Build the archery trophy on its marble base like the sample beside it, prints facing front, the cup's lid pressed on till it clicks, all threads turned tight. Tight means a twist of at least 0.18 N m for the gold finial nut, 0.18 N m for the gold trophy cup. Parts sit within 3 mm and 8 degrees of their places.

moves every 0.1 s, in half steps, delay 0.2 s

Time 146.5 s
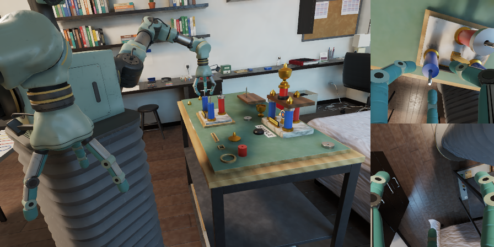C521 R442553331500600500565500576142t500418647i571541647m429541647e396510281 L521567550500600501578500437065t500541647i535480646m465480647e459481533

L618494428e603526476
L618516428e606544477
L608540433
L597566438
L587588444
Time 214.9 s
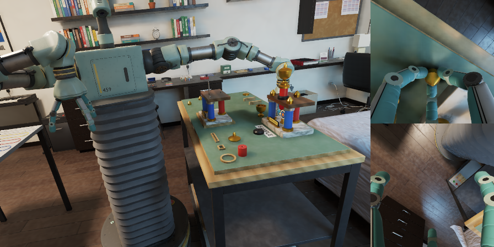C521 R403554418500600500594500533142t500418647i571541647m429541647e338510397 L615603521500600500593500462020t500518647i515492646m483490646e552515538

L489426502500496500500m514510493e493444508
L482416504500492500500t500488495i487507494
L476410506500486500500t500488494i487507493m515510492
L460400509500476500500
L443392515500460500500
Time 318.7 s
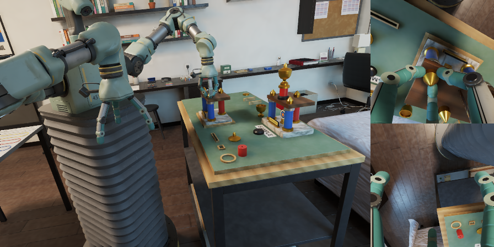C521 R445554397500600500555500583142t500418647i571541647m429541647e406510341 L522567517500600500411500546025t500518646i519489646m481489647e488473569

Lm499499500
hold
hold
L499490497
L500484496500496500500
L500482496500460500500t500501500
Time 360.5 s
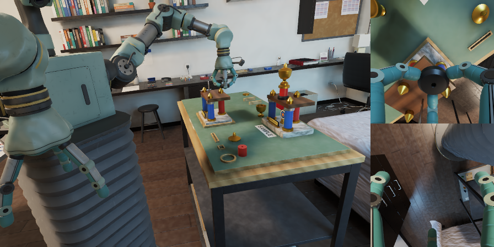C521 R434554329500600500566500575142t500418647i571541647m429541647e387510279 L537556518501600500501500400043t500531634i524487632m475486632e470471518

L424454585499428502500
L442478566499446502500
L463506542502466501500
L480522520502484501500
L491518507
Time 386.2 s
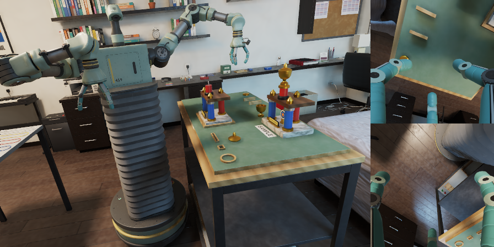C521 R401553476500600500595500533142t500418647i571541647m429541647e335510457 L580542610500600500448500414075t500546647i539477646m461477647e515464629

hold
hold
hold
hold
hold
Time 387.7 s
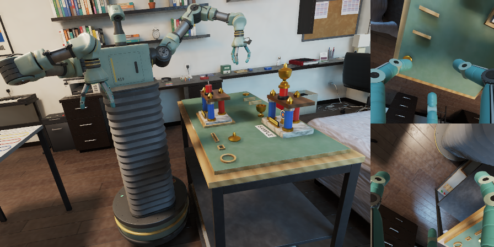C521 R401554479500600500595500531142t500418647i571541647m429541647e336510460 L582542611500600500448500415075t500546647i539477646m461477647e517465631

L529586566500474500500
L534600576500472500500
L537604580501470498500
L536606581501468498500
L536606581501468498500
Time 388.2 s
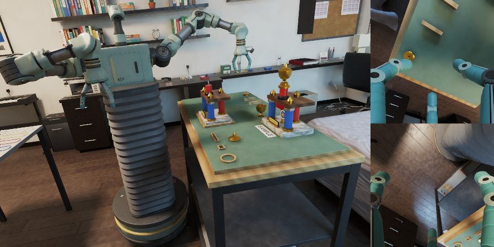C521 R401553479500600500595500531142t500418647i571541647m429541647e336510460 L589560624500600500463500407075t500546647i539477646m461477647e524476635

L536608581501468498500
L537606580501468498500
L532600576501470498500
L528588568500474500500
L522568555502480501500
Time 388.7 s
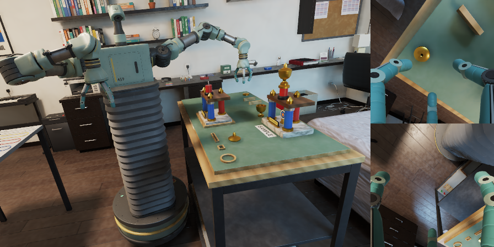C521 R401554479500600500595500531142t500418647i571541647m429541647e335510460 L597583640500600499486499401075t500546647i539477646m461477647e532495636

L517550540503486499500
L510528525503492499500
L504512512501496498500
L499500504
hold
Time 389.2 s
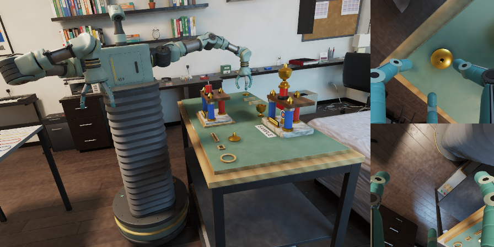C521 R401554479500600500595500531142t500418647i571541647m429541647e335510460 L601594649500600500497500400075t500546647i539477646m461477647e537508634

hold
hold
L499498487
L499498474
L500496466
L499496468
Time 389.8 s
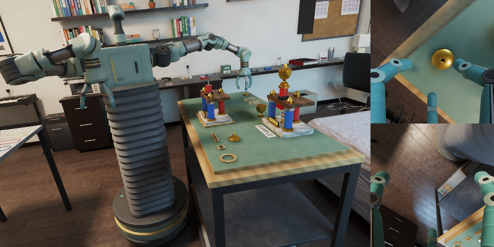C521 R401554479500600500595500531142t500418647i571541647m429541647e335510460 L601594648500600500497500400075t500546647i539477646m461477647e537507634

L498496478
hold
L497496497
hold
hold
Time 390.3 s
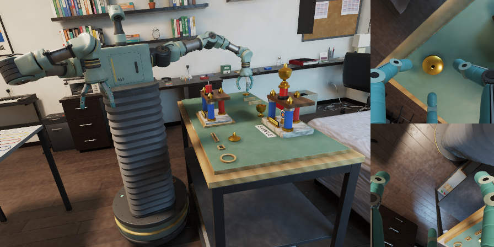C521 R401554479500600500595500531142t500418647i571541647m429541647e335510460 L601594642500600500497500400075t500546647i539477646m461477647e537505633

hold
L497510501t500495497i496502496m504503496
L499526502
L499542502t500494495i495503494m505503494
L499546502t500495494i496502494m504502494
L499542502t500498499i498501500m502501500
L497536501t500495499i494504498m506504498
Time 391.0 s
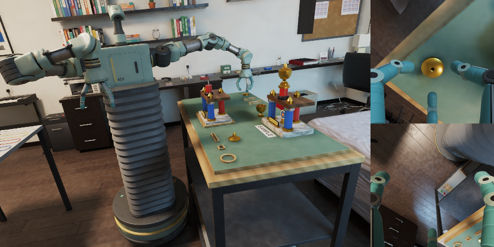C521 R401554479500600500595500531142t500418647i571541647m429541647e335510460 L601599642500600500497500400063t500540643i534480642m466480642e539509632

L499524502t500499499i500501500m500500499
L497516501t500497499i495503497m504503497
Lt500496499i493504497m507504497
Lt500502499i502498500m498499500
L497502503502500501500t500503500i504498500m497498500
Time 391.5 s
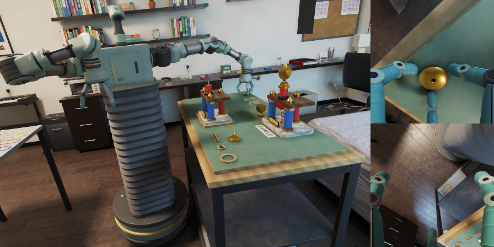C521 R401554479500600500595500531142t500418647i571541647m429541647e335510460 L601606642501600499497499400053t500535639i530483639m470483639e540513631

Lt500503499
Lt500503500
Li501499500m498499500
L497502501t500495496i496502494m503502494
L498506499t500494495m504502495
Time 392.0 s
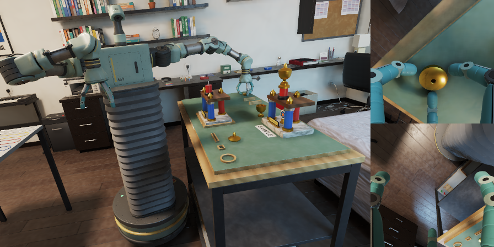C521 R401554479500600500595500531142t500418647i571541647m429541647e336510460 L601606642500600500497500400057t500537638i532482638m469482638e540514630

Li496502495
Li496502499m504502499
L497498501i496502500m504502499
Li496502500m505503500
Lt500498500i495503500m505503500
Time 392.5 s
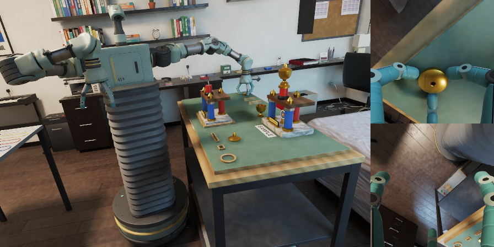C521 R401553479500600500595500531142t500418647i571541647m429541647e335510460 L601607642500600500497500400045t500531633i526485633m474485633e540514630

Lt500501501i499501499m502501499
Lt500498500i496502497m504502497
Lt500496499i493503496m507503496
L497494501t500495498m507504496
L494474500i493503497
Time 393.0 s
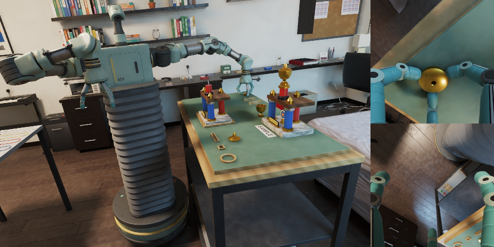C521 R401554479500600500595500531142t500418647i571541647m429541647e335510460 L601607642500600500497500400042t500532634i524487632m476487632e540514630

L490450492
L469432467
L451428437e464408529
L431430409
L425434396
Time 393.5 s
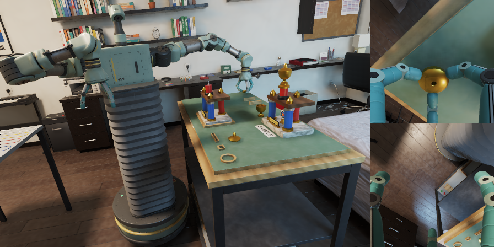C521 R401553479500600500595500531142t500418647i571541647m429541647e335510460 L598599638500600500497500400041t500531633i523487632m476487632e537504634

L420438392
L419442391
L419444391
L419444391
L418444393e476440483
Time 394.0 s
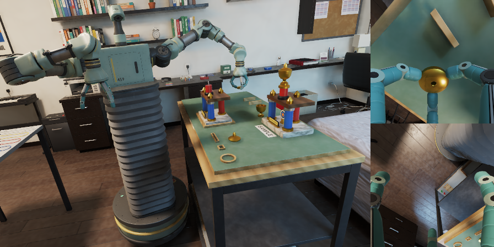C521 R401554479500600500595500531142t500418647i571541647m429541647e336510460 L582586616501600501497501400041t500531633i523487632m476487632e529484634

L418444393t500495498i495503498
L418442393
L420442394
L420442394
L420444394
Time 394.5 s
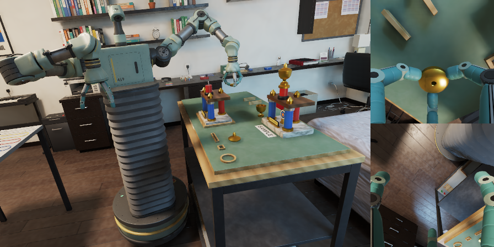C521 R401554479500600500595500531142t500418647i571541647m429541647e336510460 L567576595501600501497501400041t500531633i524487632m476487632e525474631

L418444393
L418444393
L418444393
L420444394
L420442394
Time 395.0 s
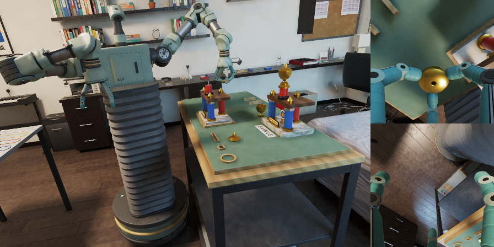C521 R401554479500600500595500531142t500418647i571541647m429541647e336510460 L549563570501600501497501400041t500531633i524487632m476487632e523463621

L420442394497500501500
L418444393e519486437
L419446396m505504498e524496434
L423452401e523494427
L434464412e523500427
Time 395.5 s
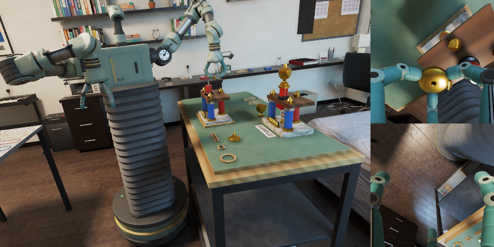C521 R401553479500600500595500531142t500418647i571541647m429541647e336510460 L533552548501600501497501400041t500531633i524487632m476487632e525458608

L453490438e530514443
L471514464e532524460
L486520486e525522479
hold
L497502501
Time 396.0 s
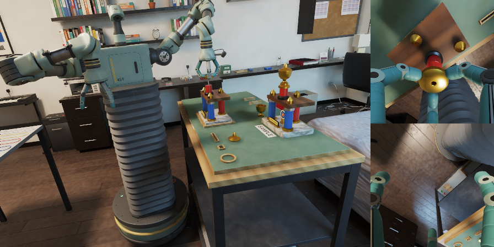C521 R401554479500600500595500531142t500418647i571541647m429541647e336510460 L523551535500600501497501400041t500531633i524487632m476487632e530460598

hold
hold
hold
hold
hold
L500498504
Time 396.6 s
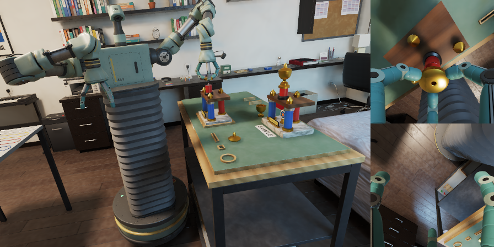C521 R401554479500600500595500531142t500418647i571541647m429541647e336510460 L523551535500600500497500400041t500531633i524487632m476487632e530460598

hold
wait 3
L497498501
L497502503
L496504505
L495504507
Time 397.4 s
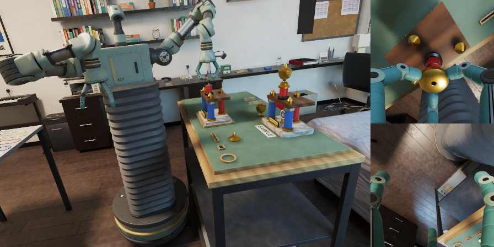C521 R401554479500600500595500531142t500418647i571541647m429541647e336510460 L523551535500600500497500400041t500531633i524487632m476487632e530461598

L496504505
L497506503
L497508501t500495497i496504498
L497510501
L497510501
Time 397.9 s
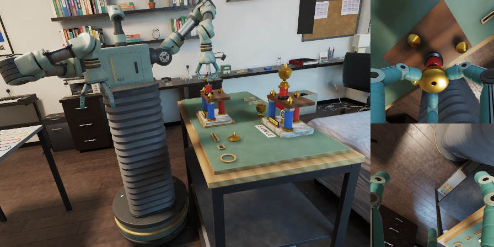C521 R401554479500600500595500531142t500418647i571541647m429541647e336510460 L523553536500600500497500400041t500531633i524487632m476487632e531461598

L497510503
L497508503
L497508503
L497506501
L499504502
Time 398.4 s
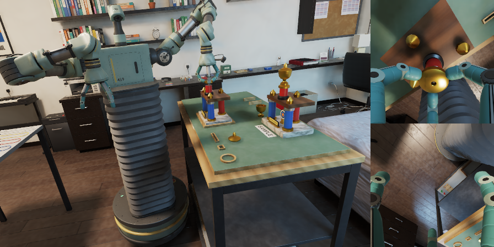C521 R401554479500600500595500531142t500418647i571541647m429541647e336510460 L523556536500600500497500400041t500531632i524487632m476487632e532462597

hold
hold
hold
L497502501
L497508501
L497512501
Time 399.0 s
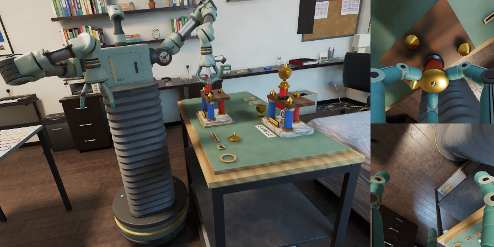C521 R401554479500600500595500531142t500418647i571541647m429541647e336510460 L523557536500600500497500400041t500531632i524487632m476487632e533463596

L499510504
hold
hold
L497498501i495503499
hold
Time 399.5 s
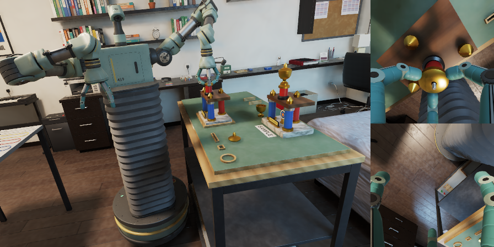C521 R401554479500600500595500531142t500418647i571541647m429541647e336510460 L523559536500600500497500400041t500531632i524487632m476487632e533464596

hold
hold
Lt500497500i497502501m503503500
Lt500508509i508495509m493497509
Lt500527515i527484516m473485516
Lt500544513i540476513m462478514
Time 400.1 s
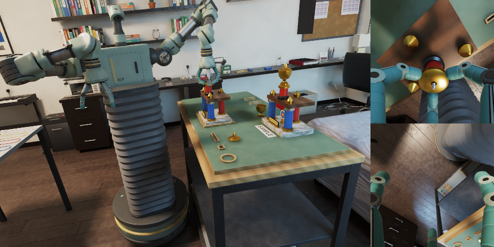C521 R401554479500600500595500531142t500418647i571541647m429541647e336510460 L523559536500600500497500400043t500532634i525487635m475487634e533463595

Lt500543506i538477506m464478507
Li524485499m478486500
Li512493497m487492497
Lt500503499m493496498
Lt500501499i502499499
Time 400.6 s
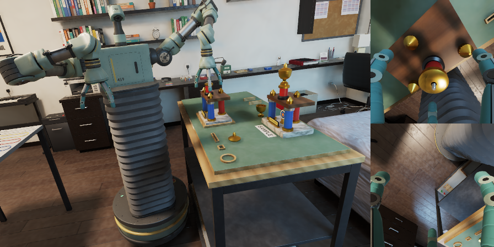C521 R401554479500600500595500531142t500418647i571541647m429541647e336510460 L523559536500600500497500400142t500581647i569460647m433462648e533464595

L501484503500498500500t500491500i493504500m507504500
L508462501500494500500t500487500i489506500m510506500
L528442500500482500500t500487500i490506500m510505500
L557432495500464500500t500492499i491505499m509505499
L586440493500446500500t500495500i490506500m509505500
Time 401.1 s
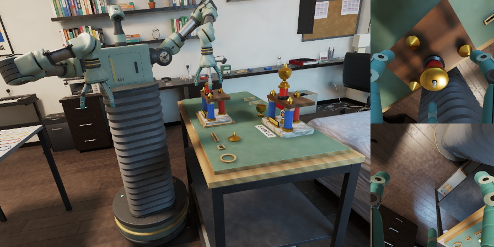C521 R401554479500600500595500531142t500418647i571541647m429541647e336510460 L525555535500600500500500400125t500570647i561465647m439465647e532462597

L610458491500434500500t500496500i490506500m509505500
L623486490501428498500t500495500i490506500m510506500
L628514489501424498500t500493500i490506500m510506500
L623542490501426498500t500492500i490506500m510506500
L617562490499430497500t500492500i496502500m504502500
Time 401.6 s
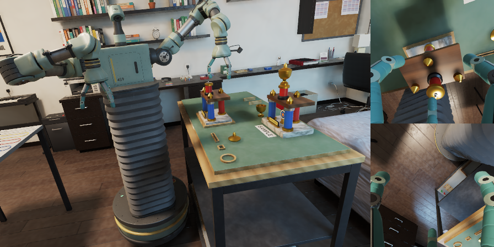C521 R401554479500600500595500531142t500418647i571541647m429541647e336510460 L547548533500600500544501410098t500562647i547473647m452472647e532462597

L610578491499434497500t500492500i496502500m504502500
L605586492499436497500t500492500i497501500m504502500
L601590492501438498500t500492500
L599590492499440497500t500499499i494504499m506504499
L592586493499444497500t500498500i499501500m501501500
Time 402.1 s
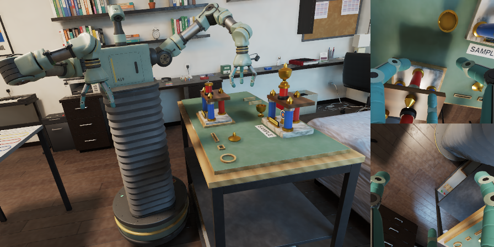C521 R401554479500600500595500531142t500418647i571541647m429541647e336510460 L571564531500600500581501442079t500549647i540476647m459477647e541474587

L585578495499448497500t500497500i497502500m503502500
L572564497498456499500t500497500i502499500m498499500
L556550497498464499500
L537532497499476497500i502499500
hold
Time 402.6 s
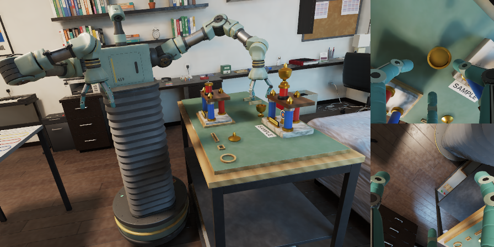C521 R401554479500600500595500531142t500418647i571541647m429541647e336510460 L588580529499600500597501474074t500546646i538478646m461478647e548488578

hold
L497496501
hold
L497496503500500500500
L497500503t500496500i496502500m504502500
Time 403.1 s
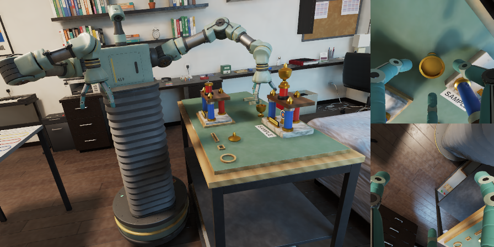C521 R401553479500600500595500531142t500418647i571541647m429541647e336510460 L591583529501600500598499480075t500546646i539477646m460477646e549491576

L497514501t500495500
L497530501i496502500m504502500
L497542501t500495500i496503500m504502500
L497546501t500495500i496503500m504502500
L496538500t500495500i496503500m504502500
L496528500t500495500i496502500m504502500
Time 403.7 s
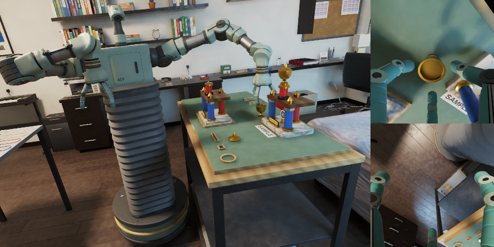C521 R401554479500600500595500531142t500418647i571541647m429541647e336510460 L591588529500600501598500480065t500540646i535480647m465480647e550494574

L496514500t500495500i496502500m504503500
Lt500495500i496502500m504503500
Lt500495500i496502500m504503500
L497496503t500495500i496502500m504502500
Lt500501500i499500500m504502500
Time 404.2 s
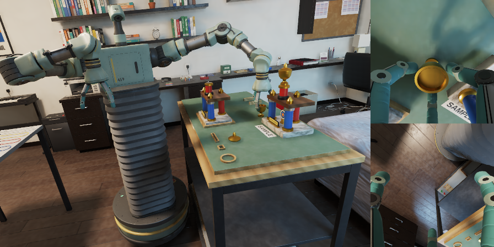C521 R401554479500600500595500531142t500418647i571541647m429541647e336510460 L591593528500600500598500480051t500532646i529483647m470483647e550497573

Lt500496498i495503498m505503498
Lt500490496i486508495m514508495
Lt500482494i478513491m521512491
Lt500482494i478513490m522512490
Lt500483494
hold
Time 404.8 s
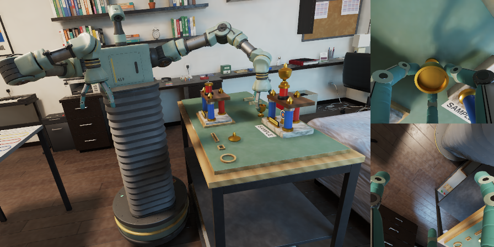C521 R401554479500600500595500531142t500418647i571541647m429541647e336510460 L591593529500600500598500480045t500530646i527484646m473485646e550497573

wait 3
L496494500
hold
hold
L495472502
L489448502500498500500
L466422505500486500500
L440412508500474500500
L416406509500462500500
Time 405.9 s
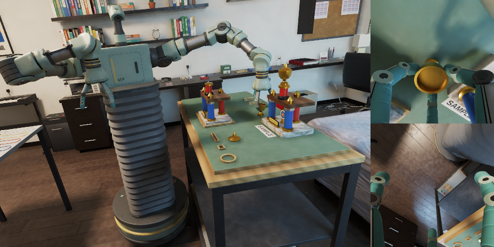C521 R401554479500600500595500531142t500418647i571541647m429541647e336510460 L590589528500600500598500480045t500529646i527484646m473485646e549492575

L404406512500456500500
L398406511500452500500
L395408513500450500500
L393408512499450502500
L393410512499450502500
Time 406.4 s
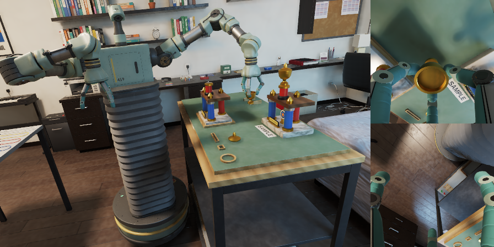C521 R401554479500600500595500531142t500418647i571541647m429541647e336510460 L573570530501600500600499508045t500529646i527484646m473485646e541473584

L393410512501450503500e440424523
L393410512502450501500e449440534
L393410512502450501500e463462548
L393412512500450500500e476482559
L393414512499450502500e485496558
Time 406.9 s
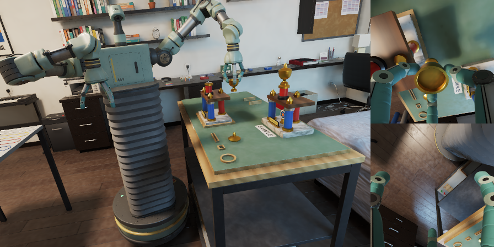C521 R401553479500600500595500531142t500418647i571541647m429541647e336510460 L553554532500600500592500540045t500529646i527484646m473485646e531459589

L393420512499448502500e490504550
L398432511499450502500e491502535
L407450510500456500500e497504520
L431482507500468500500e504508506
L460510504e513512494
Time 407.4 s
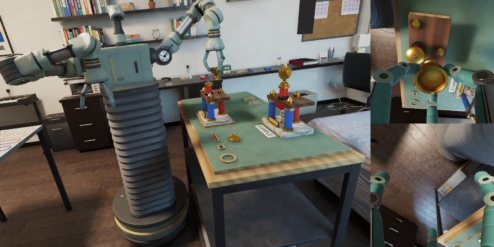C521 R401554479500600500595500531142t500418647i571541647m429541647e336510460 L530536535501600500569500573045t500529646i527484646m473485646e526457603

L482520502501492503500
L495512502
hold
hold
hold
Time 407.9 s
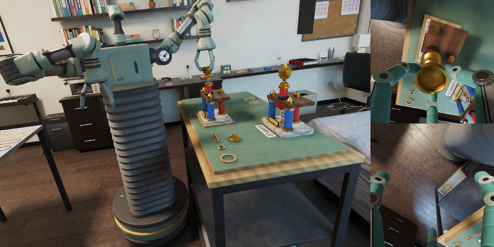C521 R401554479500600500595500531142t500418647i571541647m429541647e336510460 L523537535500600501560499580045t500529646i527484646m473485646e527458603

hold
L497500501
L499504502
L499506502
L499506502
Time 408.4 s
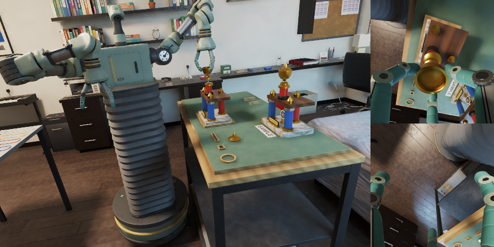C521 R401554479500600500595500531142t500418647i571541647m429541647e336510460 L523537535500600500560500580045t500529646i527484646m473485646e527458603

L497506501
L497508501
L497508501
L497508501
L497508501
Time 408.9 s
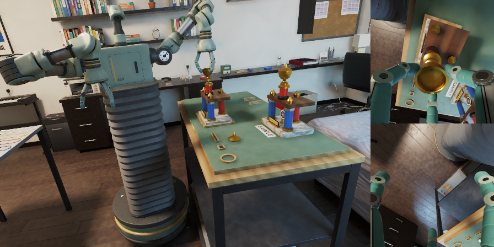C521 R401554479500600500595500531142t500418647i571541647m429541647e336510460 L523539535500600500560500580045t500529646i527484646m473485646e528459602

L497508503
hold
hold
L497498501
hold
